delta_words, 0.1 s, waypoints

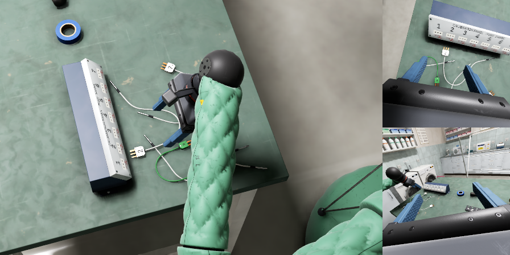R 78 1066 1159, -66 7 -75, -75 -3 66, 110. L -1 1246 599, -53 84 -15, -28 0 96, 80. Camera 2218, 4 90 43, 100 -5 0

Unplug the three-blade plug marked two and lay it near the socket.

done
